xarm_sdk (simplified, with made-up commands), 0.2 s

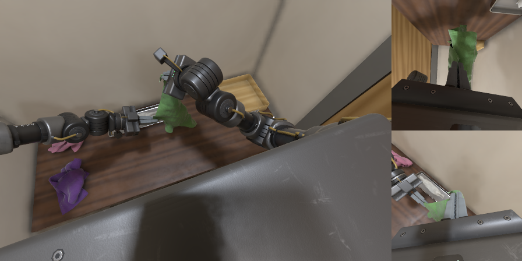R 527 -70 407, 77 28 -58, 60 -61 51, 2. L 516 18 201, 2 -89 -46, 99 -5 15, 2. Base. Camera 110 -21 819, 43 -16 -89, -34 -94 0
right.set_servo_cartesian([527.4, -70.5, 407.1, 138.6, -39.8, 74.0])
right.set_gripper_position(14)
left.set_servo_cartesian([515.7, 17.9, 201.2, 162.2, 61.0, 71.5])
left.set_gripper_position(14)
base.move(0.0, 0.0, 0.0)

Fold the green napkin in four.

right.set_servo_cartesian([527.8, -72.5, 404.0, 145.6, -45.6, 62.6])
right.set_gripper_position(24)
left.set_servo_cartesian([517.5, 29.5, 207.6, 159.2, 57.0, 70.4])
left.set_gripper_position(22)
